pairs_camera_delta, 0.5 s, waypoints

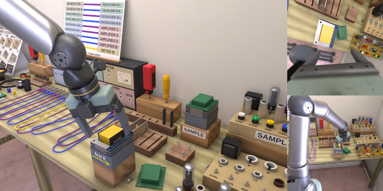R -94 91 634, 30 81 50, 93 -13 -35, 102. Camera 539, -3 -91 -41

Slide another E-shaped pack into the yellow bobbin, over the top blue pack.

position x=+19 y=-50 z=+93 rotation rx=-27.1 ry=-17.1 rz=-11.6 grip=+8
